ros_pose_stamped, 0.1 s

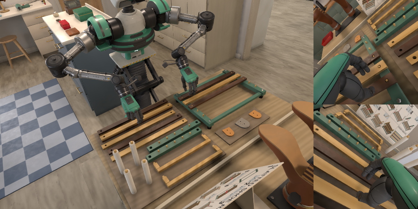R 495 -251 85, 1 1 -100, 100 -1 1, 37, tips 15 21 125, 24 72 126, 6 73 126, -10 40 66, -21 39 60. L 496 83 98, 0 1 -100, -100 1 0, 36, tips 15 -21 125, 24 -72 125, 6 -72 125, -10 -40 66, -22 -39 59. Base. Camera 1264 -509 839, -68 34 -65, 52 85 -11
right_pose: {position: {x: 0.4951, y: -0.2514, z: 0.0850}, orientation: {x: 0.709, y: 0.705, z: 0.005, w: 0.002}}
right_gripper: {position: 0.0365}
right_thumb: {thumb_x: 0.0153, thumb_y: 0.0210, thumb_z: 0.1246}
right_index: {index_x: 0.0238, index_y: 0.0725, index_z: 0.1258}
right_middle: {middle_x: 0.0064, middle_y: 0.0726, middle_z: 0.1257}
right_ring: {ring_x: -0.0097, ring_y: 0.0404, ring_z: 0.0657}
right_little: {little_x: -0.0210, little_y: 0.0390, little_z: 0.0597}
left_pose: {position: {x: 0.4963, y: 0.0834, z: 0.0985}, orientation: {x: -0.705, y: 0.709, z: 0.003, w: 0.002}}
left_gripper: {position: 0.0356}
left_thumb: {thumb_x: 0.0153, thumb_y: -0.0215, thumb_z: 0.1247}
left_index: {index_x: 0.0236, index_y: -0.0718, index_z: 0.1252}
left_middle: {middle_x: 0.0063, middle_y: -0.0722, middle_z: 0.1254}
left_ring: {ring_x: -0.0098, ring_y: -0.0405, ring_z: 0.0656}
left_little: {little_x: -0.0216, little_y: -0.0394, little_z: 0.0593}
base: {forward: 0.0000, left: 0.0000, turn_left: 0.000}

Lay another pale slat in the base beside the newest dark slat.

right_pose: {position: {x: 0.4832, y: -0.3014, z: 0.0837}, orientation: {x: 0.710, y: 0.705, z: 0.004, w: 0.001}}
right_gripper: {position: 0.0368}
right_thumb: {thumb_x: 0.0154, thumb_y: 0.0208, thumb_z: 0.1246}
right_index: {index_x: 0.0238, index_y: 0.0726, index_z: 0.1257}
right_middle: {middle_x: 0.0064, middle_y: 0.0727, middle_z: 0.1257}
right_ring: {ring_x: -0.0098, ring_y: 0.0404, ring_z: 0.0657}
right_little: {little_x: -0.0208, little_y: 0.0389, little_z: 0.0598}
left_pose: {position: {x: 0.4844, y: 0.0332, z: 0.0961}, orientation: {x: -0.702, y: 0.712, z: 0.000, w: -0.001}}
left_gripper: {position: 0.0354}
left_thumb: {thumb_x: 0.0154, thumb_y: -0.0215, thumb_z: 0.1248}
left_index: {index_x: 0.0236, index_y: -0.0718, index_z: 0.1251}
left_middle: {middle_x: 0.0062, middle_y: -0.0717, middle_z: 0.1253}
left_ring: {ring_x: -0.0098, ring_y: -0.0405, ring_z: 0.0657}
left_little: {little_x: -0.0213, little_y: -0.0394, little_z: 0.0587}
base: {forward: 0.0000, left: 0.0002, turn_left: 0.000}
